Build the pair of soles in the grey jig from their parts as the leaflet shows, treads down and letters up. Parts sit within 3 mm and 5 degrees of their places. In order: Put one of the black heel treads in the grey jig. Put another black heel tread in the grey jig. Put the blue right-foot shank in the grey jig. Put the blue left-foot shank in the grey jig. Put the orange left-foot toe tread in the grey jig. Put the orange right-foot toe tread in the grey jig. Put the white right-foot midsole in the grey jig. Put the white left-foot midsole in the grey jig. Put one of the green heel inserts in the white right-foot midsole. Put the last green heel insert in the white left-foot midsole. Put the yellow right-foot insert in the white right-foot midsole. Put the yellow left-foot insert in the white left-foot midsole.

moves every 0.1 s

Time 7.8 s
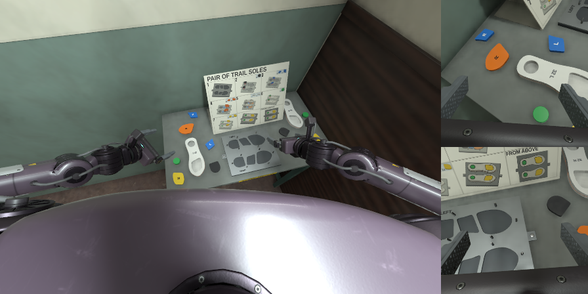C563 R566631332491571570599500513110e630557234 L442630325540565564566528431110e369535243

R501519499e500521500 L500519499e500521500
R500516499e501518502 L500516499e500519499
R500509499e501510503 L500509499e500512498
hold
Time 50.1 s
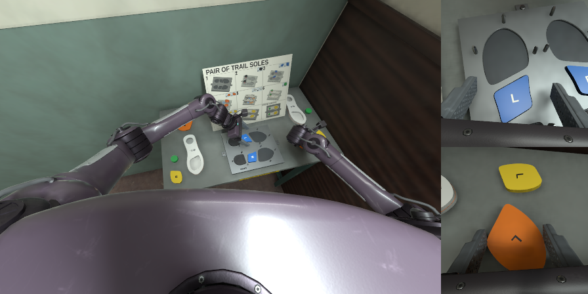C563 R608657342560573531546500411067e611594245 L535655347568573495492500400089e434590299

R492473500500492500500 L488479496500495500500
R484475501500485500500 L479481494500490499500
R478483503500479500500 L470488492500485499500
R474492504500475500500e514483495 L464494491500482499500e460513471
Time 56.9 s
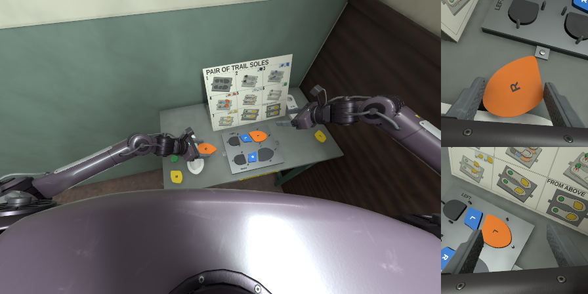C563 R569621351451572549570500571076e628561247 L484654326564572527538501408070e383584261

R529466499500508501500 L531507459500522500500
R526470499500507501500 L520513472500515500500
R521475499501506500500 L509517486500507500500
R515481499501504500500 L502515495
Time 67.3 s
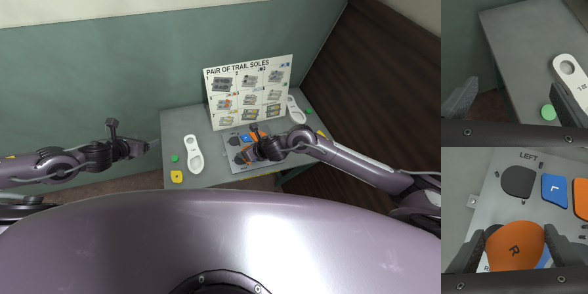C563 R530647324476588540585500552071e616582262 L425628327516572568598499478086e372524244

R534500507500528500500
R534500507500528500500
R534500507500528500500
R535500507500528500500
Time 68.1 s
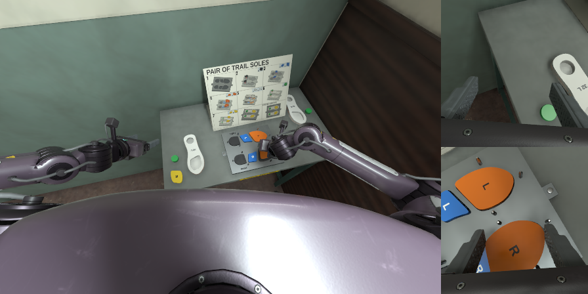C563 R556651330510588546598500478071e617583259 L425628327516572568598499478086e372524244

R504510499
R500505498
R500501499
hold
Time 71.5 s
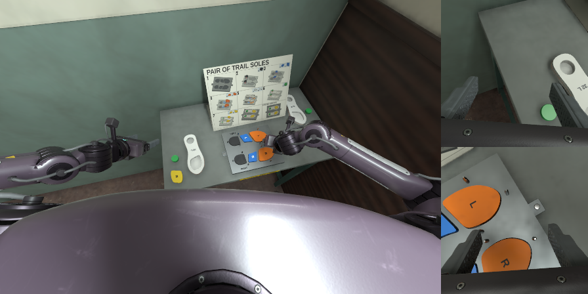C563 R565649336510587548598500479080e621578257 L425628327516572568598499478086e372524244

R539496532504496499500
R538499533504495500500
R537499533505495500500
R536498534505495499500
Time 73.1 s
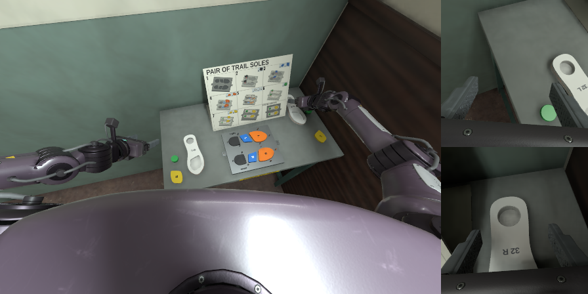C563 R606651403488567573599501516080e606579281 L425628327516572568598499478086e372523244

R498509501501500500500
hold
hold
hold
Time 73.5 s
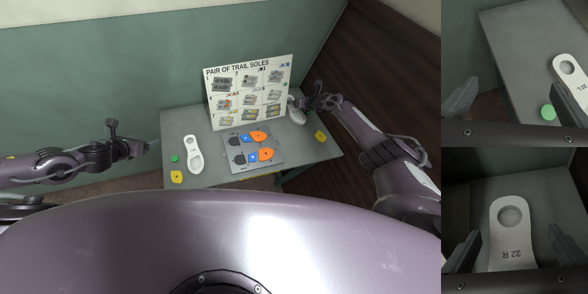C563 R606653404488566574599500516080e604580283 L424628327516572568598499478086e372523244

hold
R499506499
R500512499
R500513499
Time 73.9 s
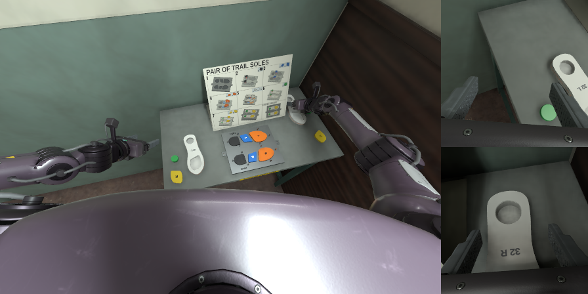C563 R606657404488567574599500516080e602580284 L424628327516572568598499478086e372523244

R499510498
R499506498500500499500
R499504498
R500501499500500500500
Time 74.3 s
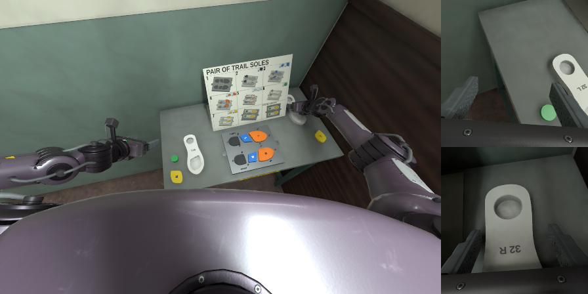C563 R606660404488567573599500516080e599582285 L425628327516572568598499478086e372523244

hold
hold
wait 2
R500498498
R500498497
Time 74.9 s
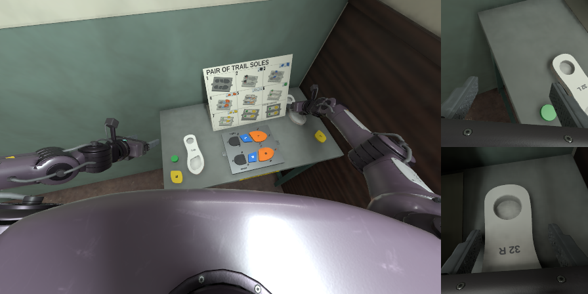C563 R606660405488567573599500516080e599581286 L425628327516572568598499478086e372523244

hold
hold
hold
R500499498500500500474
hold
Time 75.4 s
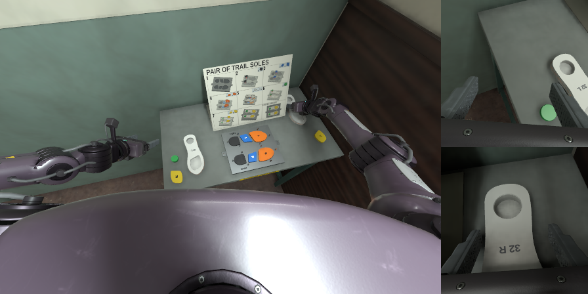C563 R606660404488567573599500516080e600581285 L424628327516572568598499478086e372523244

hold
hold
hold
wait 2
R500499499500500500496
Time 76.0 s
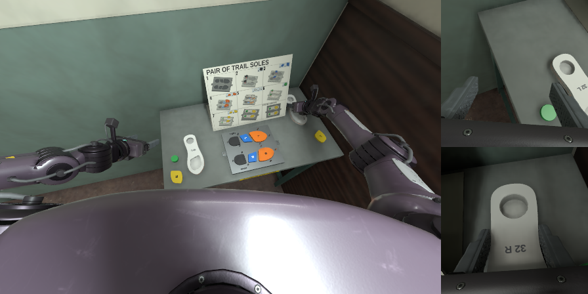C563 R606660404488567573599500516057e600581285 L425628327516572568598499478086e372523244

hold
hold
hold
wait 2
R499492498
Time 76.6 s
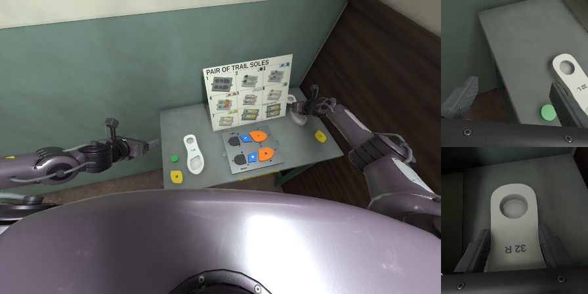C563 R606660404488567573599500516057e599581286 L424628327516572568598499478086e372523244

R499485498
R501478498
R500473496500499500500
R500470482500494500500
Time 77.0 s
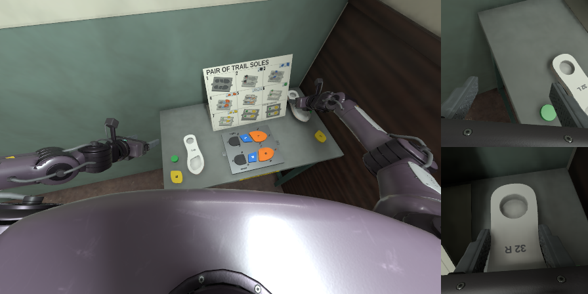C563 R605650403487567573598500518057e605579282 L425628327516572568598499478086e372523244

R501472466500489500500
R502480453500486501500
R500487446500483501500
R496492444500481500500
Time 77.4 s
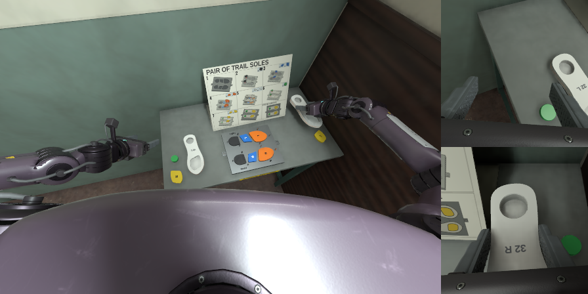C563 R606642383472567568592500539057e620572265 L424628327516572568598499478086e371523244

R492494444500480500500
R488495444500478501500
R484496444500477501500
R478497445500477501500
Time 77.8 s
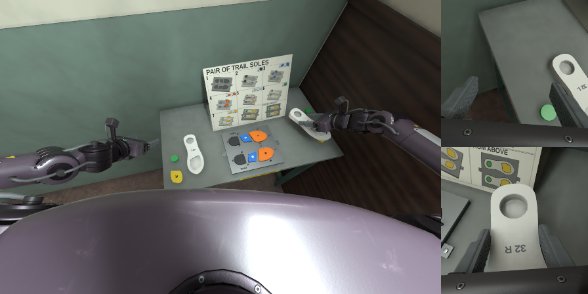C563 R600640359451567556575500566057e628562251 L424628327516572568598499478086e371523244

R473497446500476500500
R467498450500475500500
R462500453500475500500
R457500459500475501500
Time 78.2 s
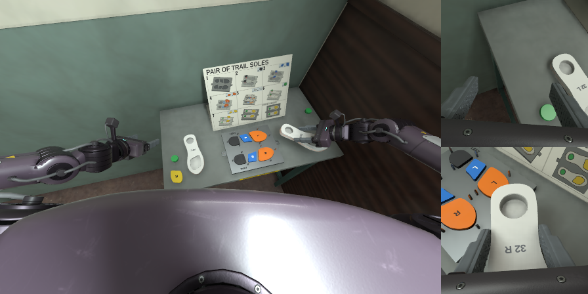C563 R585640338435567535547499588057e630556246 L424628327516572568598499478086e371524244

R454501464499476501500
R450503469500477500500
R448504474500478500500
R448504478500479500500
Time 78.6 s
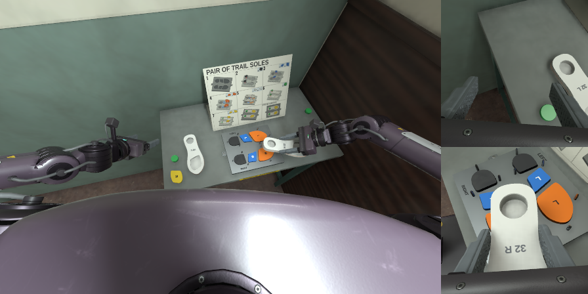C563 R563642326427567510514500599057e629560250 L424628327516572568598499478086e371524244

R447504482500480500500
R448506486500482500500
R449508489500483500500
R456510492500486500500
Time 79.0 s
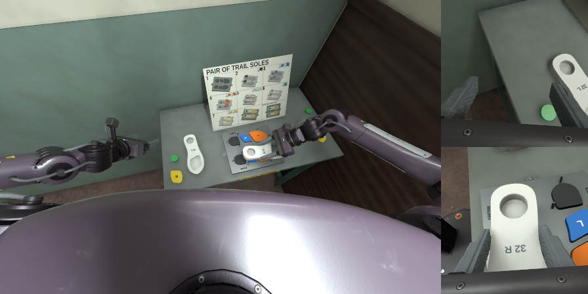C563 R541645320426567490487500599057e623569261 L425628327516572568598499478086e372524244

R467513494500490500500
R482512496500494500500
R494509498
R499505498
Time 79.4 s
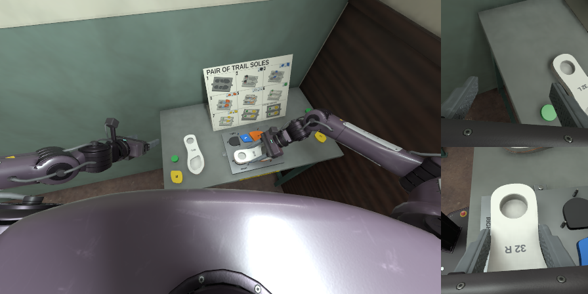C563 R534650319428567484479500598057e618575268 L425628327516572568598499478086e372523244

hold
hold
hold
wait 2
R501500500
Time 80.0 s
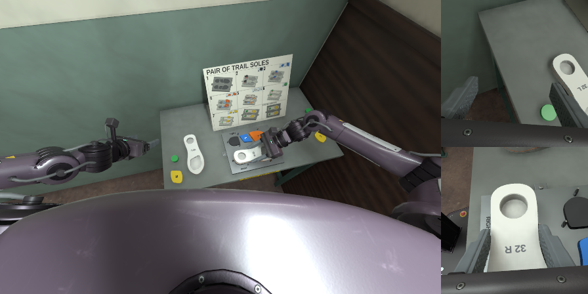C563 R534650319428567485479500598057e617575268 L425628327516572568598499478086e372523244

hold
hold
hold
R500504499
R500509499
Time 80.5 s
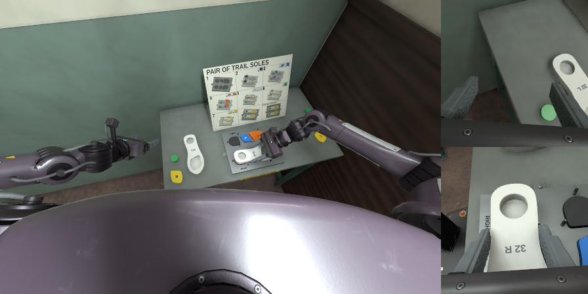C563 R534651319428567485479500598057e617575269 L425628327516572568598499478086e372523244

R500510499
R501508499
R501505499
R500503499
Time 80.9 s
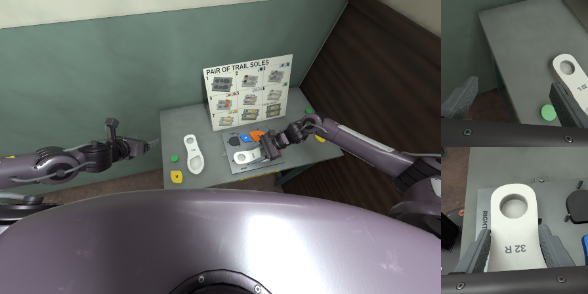C563 R534655319427567485479500598057e616577269 L425628327516572568598499478086e372523244

R500501499
hold
hold
R500499499500500501510
R501499499500500501508
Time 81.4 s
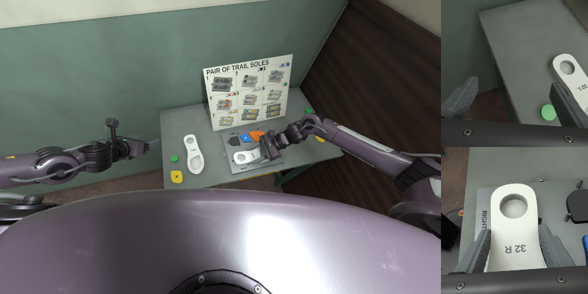C563 R534655319427567485479500598057e616577269 L425628327516572568598499478086e372523244

hold
hold
hold
hold
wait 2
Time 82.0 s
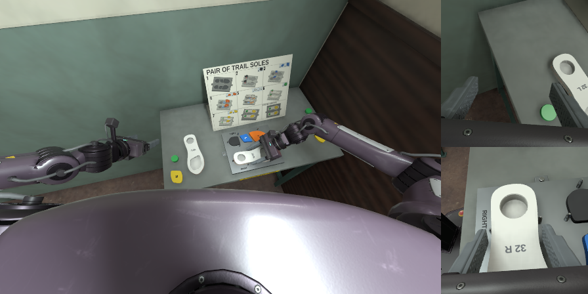C563 R534655319427567485479500598065e616577269 L425628327516572568598499478086e372523244

R500494499500500500508
R499488499
R496481500501502499500
R490477501501506498500
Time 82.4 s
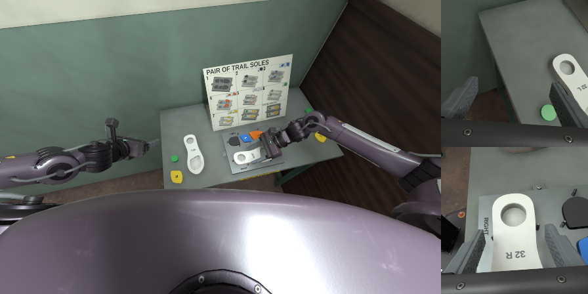C563 R532649319427567487482500598073e617575268 L425628327516572568598499478086e372523244

R476482504500514496500
R463490507500522495500
R456495507500525495500
R456497508500525494500
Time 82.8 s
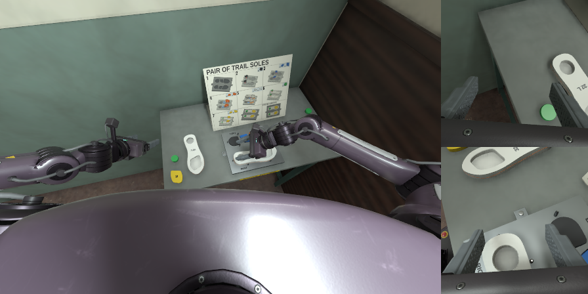C563 R516645323432573509514500599073e617578266 L425628327516572568598499478086e372523244

R457499509499526494500
R458500509498526494500
R458500508498525494500
R458500508498525494500
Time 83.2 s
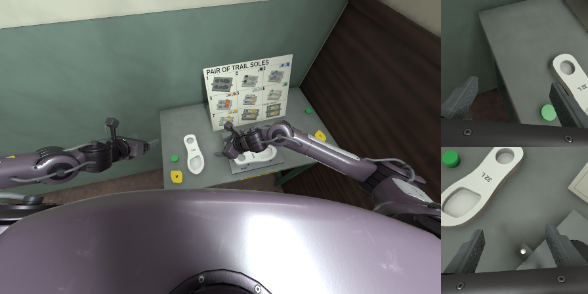C563 R497645327447579530550500587073e605589272 L425628327516572568598499478086e372524244

R459500508497526495500e449528522
R460500508496526495500e441527520
R460500509496526495500e434523517
R459500509496525496500e428519512
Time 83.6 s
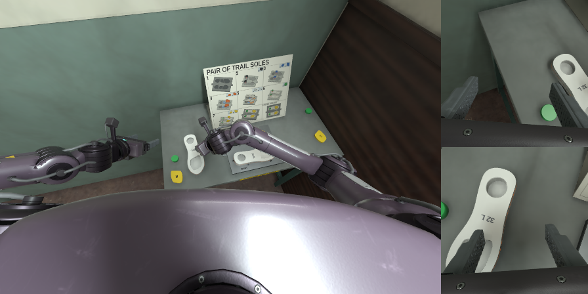C563 R479646331468585542580500561073e580600281 L425628327516572568598499478086e372523244

R460503508495525496500
R463508506495524497500
R476513503497515498500
R491516501500506499500
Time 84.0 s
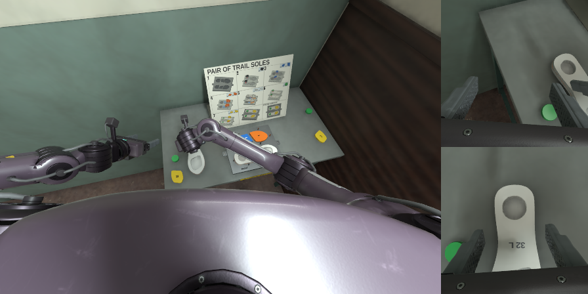C563 R466650334484589544593499536073e556603283 L425628327516572568598499478086e373523244

R500513500501502500500
R503509499
R502504499
hold
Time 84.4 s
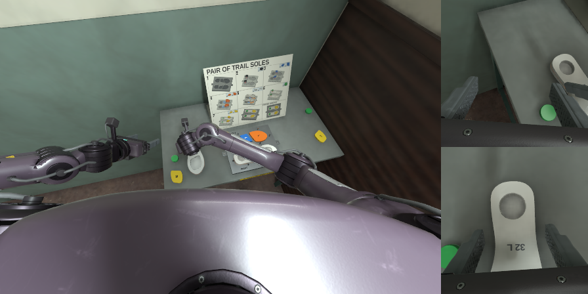C563 R465654334484588544594499535073e556602285 L425627327516572568598499478086e372523244

hold
hold
R501503499505500503500
R501507500510500505500
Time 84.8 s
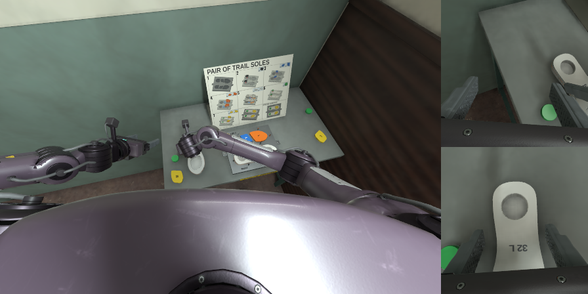C563 R465655334482585549594500535073e558601286 L425627327516572568598499478086e373523244

R502507500512500505500
R501506499512500505500
R501506499512500505500
R501505499511500505500
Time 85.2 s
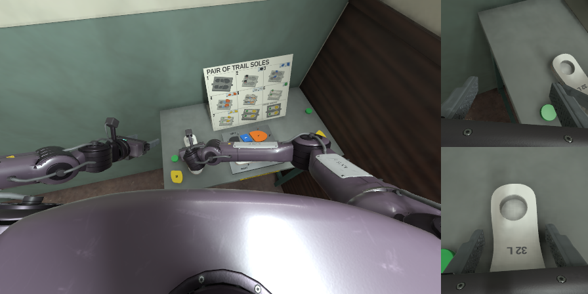C563 R465658334476574563594500535073e564592295 L425627327516572568598499478086e372523244

R501504499507500503500
R501503499
R501502499
R501501499
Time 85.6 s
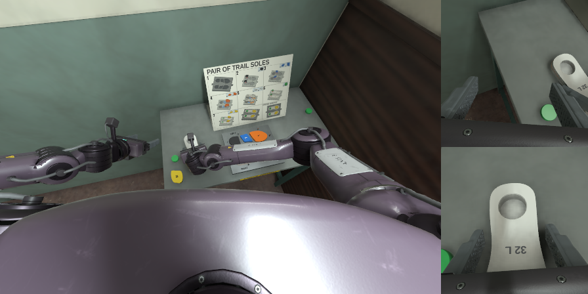C563 R465660334475571566594501535073e563588297 L425627327516572568598499478086e372523244

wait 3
R501500499500500500480
hold
R501499499
hold
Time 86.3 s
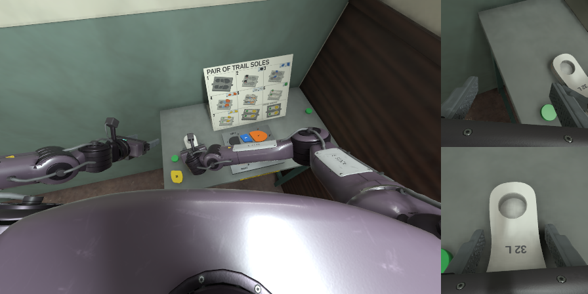C563 R465660334475571566594501535065e563588297 L425627327516572568598499478086e372523244

hold
hold
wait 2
R501493499
R501486499
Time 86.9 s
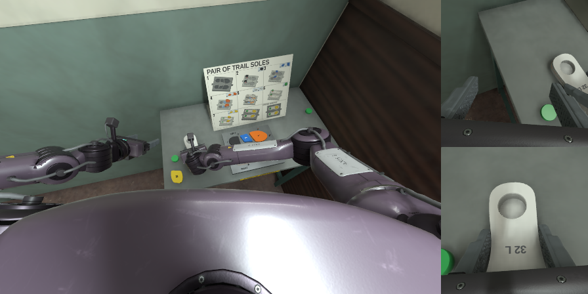C563 R465659334475571566594501535057e564588297 L425627327516572568598499478086e372523244

R501479499
R502474499500499500500
R509469501500494500500
R518468503500488500500
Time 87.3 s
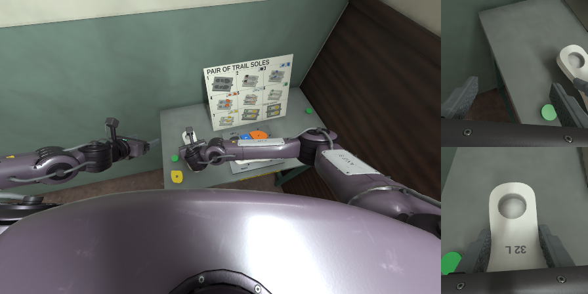C563 R467648334472571565592500539057e569588297 L425627327516572568598499478086e373523244

R529479506500481500500e547480499
R538491507500475500500e555470497
R541497507500472500500
R541499506500472500500
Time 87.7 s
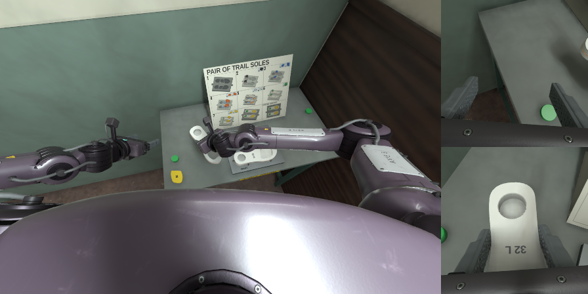C563 R481643337452571552573500568057e592576295 L425628327516572568598499478086e372523244

R540500506500472500500
R540500506500472500500
R541499507500472501500
R542500506500472500500
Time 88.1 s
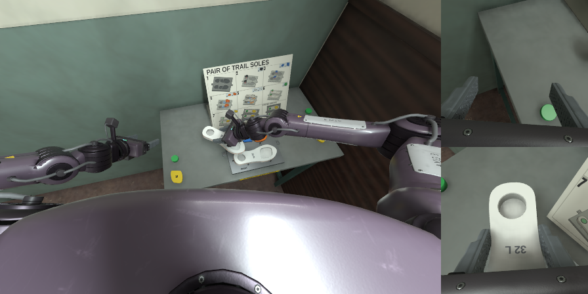C563 R499643341435571527539500592057e607565289 L425628327516572568598499478086e372523244

R542500506500472500500
R542500506499472500500
R542501506499472500500
R539502506500473500500
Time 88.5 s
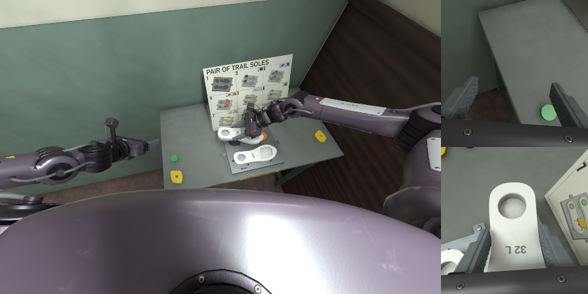C563 R517643344429571498497500600057e607557291 L425628327516572568598499478086e372523244

R531509504500478500500
R522516502500484500500
R511516500500492500500
R503511499
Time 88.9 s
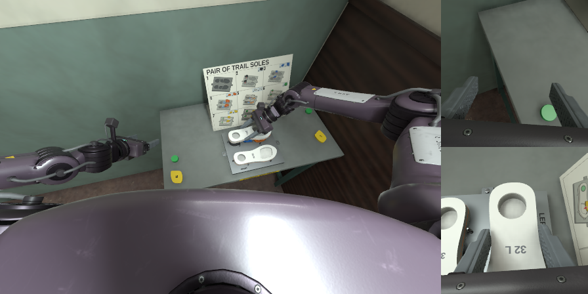C563 R528649345432571481473500596057e600556297 L425628327516572568598499478086e372523243

R500506498
hold
hold
hold
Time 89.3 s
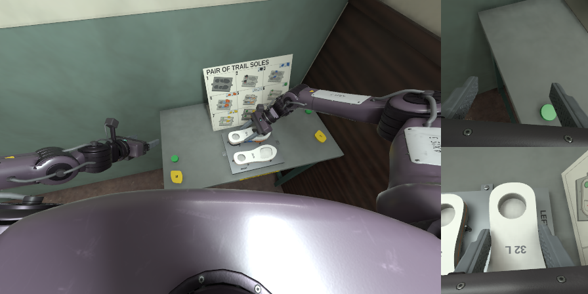C563 R528650346432571481473500596057e600557297 L425628327516572568598499478086e372523244

R500504499
R500508499
R501509498
R501508499
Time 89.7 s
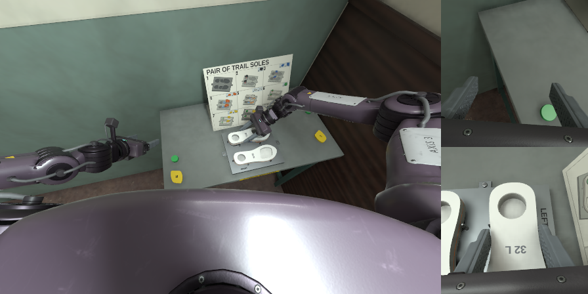C563 R528653345432571481473500596057e598558298 L425628327516572568598499478086e372523244

R501505499
R501502499
R501501499
hold
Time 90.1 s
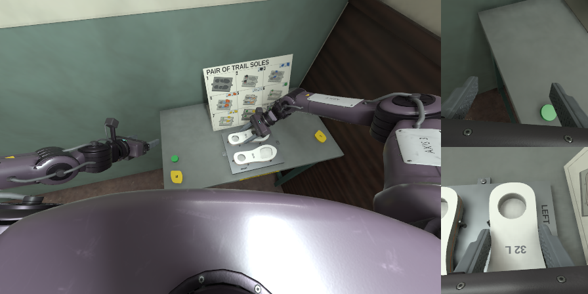C563 R528655346432571481473500596057e598559298 L425628327516572568598499478086e372523244

hold
R500499499500500500510
R500499499500500500508
hold
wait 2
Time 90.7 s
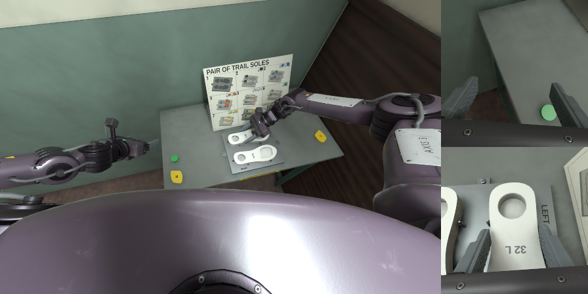C563 R527655346432571481473500596064e598559298 L425628327516572568598499478086e372523244

hold
hold
hold
R501494498 L501502502500501501464
R502487498 L503506506500503501500
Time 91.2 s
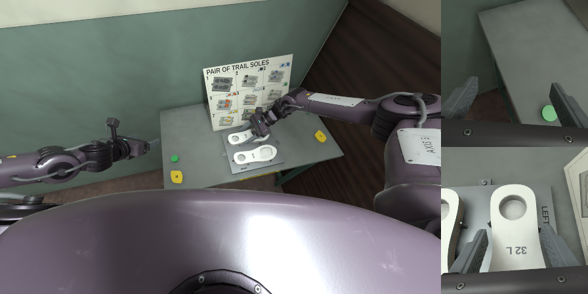C563 R527653345432571481473500596065e598559298 L425628328516572567597500477086e372524244

R505479501501503500500 L505511508499506500500
R509476504500508500500 L507515509498508500500
R520482509500516501500 L511518507498509501500
R530490514500523501500 L515518503499510501500
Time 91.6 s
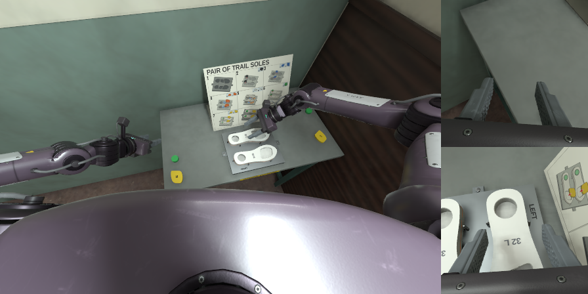C563 R534646349430571493491500600065e607555292 L429636332524574563594500465050e370534246

R535496516500526501500 L517517498499510501500
R535498517500527501500 L518516493498509501500
R534500517500528501500 L518515489498507501500
R533500517500527501500 L517513486499506501500
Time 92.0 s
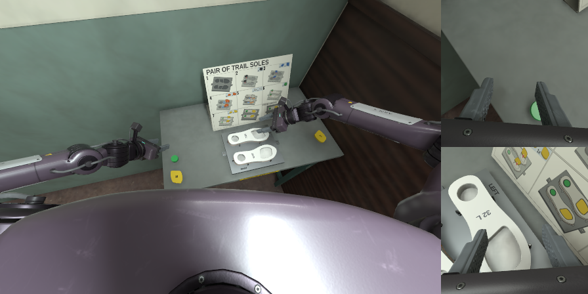C563 R549645357432570523532500595065e617557279 L436643329531576558588500453050e369544247

R534499516501527500500 L517513485499506501500
R534499516501527500500 L517513486499506501500
R534500516501527501500 L515514487499506501500
R534500516501527501500 L513514488499505501500
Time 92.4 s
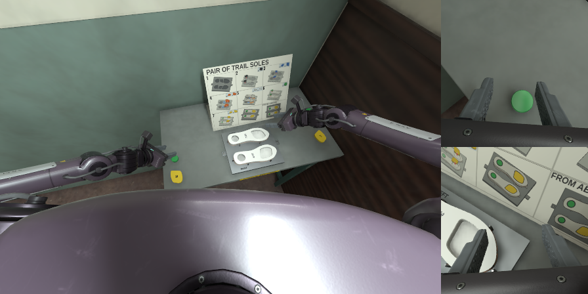C563 R564645365447569549567500574065e623559269 L443649323534577554584500446050e369551247

R534499516500527500500e504500492 L510512491499503500500
R534499516500527500500e502500496 L506509494500502500500
R534498517501527500500e501501497 L503507496
R534500516501527500500 L501505498
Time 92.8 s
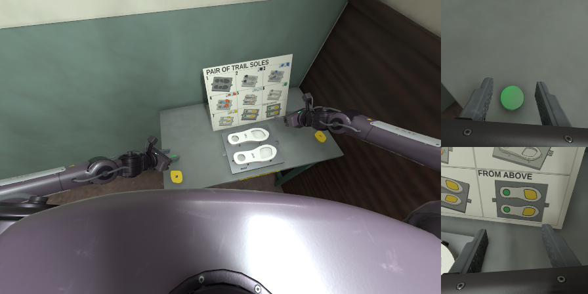C563 R579645372471569566592500540065e624559265 L446653321536577552582500443050e370556247

R534499516501527500500
R534500515501527500500
R534499515501527500500 L500499499
R534499515500527499500
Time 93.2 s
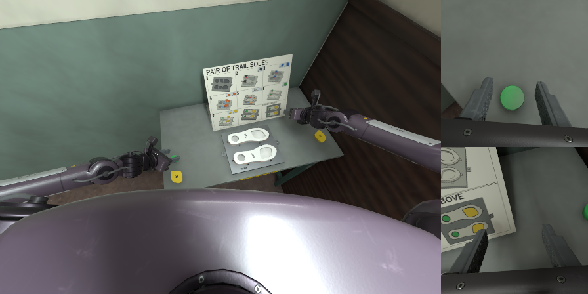C563 R595645380500568573600500500065e623561267 L446654321536577552582500443050e370556247

R535499515500528499500
R534499515501527500500
R534499514501527500500
R535499514500527499500
